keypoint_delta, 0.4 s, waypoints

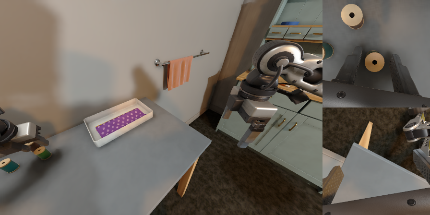R 233 260 238, 0 100 0, -9 0 -100, 108. L -470 356 237, -18 93 33, 88 1 47, 43. Base. Camera 422, 0 60 80, 100 0 0

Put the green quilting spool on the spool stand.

L501540496500500503500500503 B500500500
